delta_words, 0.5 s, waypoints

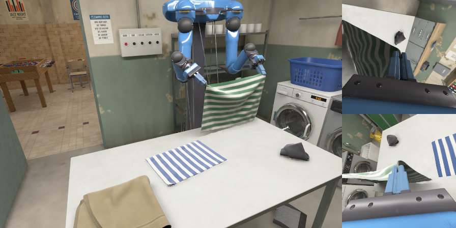R 181 290 1133, 67 60 -44, -73 41 -55, 2. L 600 290 1317, 22 66 -72, 27 -75 -61, 6. Base. Camera 1476, -1 39 92, 100 3 0

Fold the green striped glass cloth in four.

R right 15 down 34 near 36 tipaway 0 close 2 L right 16 down 34 near 35 tipaway 3 tipleft 1 open 1 B500501500
